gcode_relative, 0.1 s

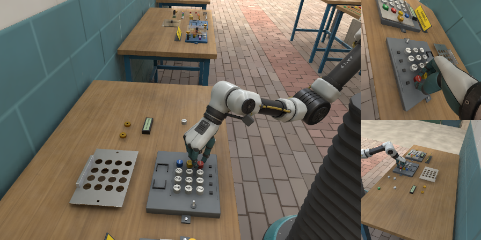R 596 -244 43, 0 0 -100, 97 24 0, 9, tips 16 30 124, 16 62 126, 7 45 62, -10 43 55, -22 41 51. Base. Camera 914 244 608, -37 -73 -58, -90 44 2

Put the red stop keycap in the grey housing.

G91 G1 X-0.1 Y0.0 Z1.3 A0.0 B0.0 C0.0 S13.4
M100 (thumb) -0.1 -2.6 0.2
M100 (index) 0.0 2.6 0.1
